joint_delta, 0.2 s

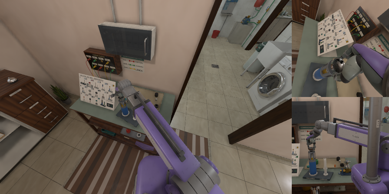R joints -39 98 53 0 -61 1, 540 412 262, 0 0 -100, 79 62 0, 25, tips 14 14 122, 15 76 123, 7 32 70, -8 28 65, -17 31 57. Torso joints 661. Base. Head 4 49. Camera 33 178 863, 65 4 -76, 7 -100 0

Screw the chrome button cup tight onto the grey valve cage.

R497500499484499526485t504512498i501487499m500500500r499500498l501500501
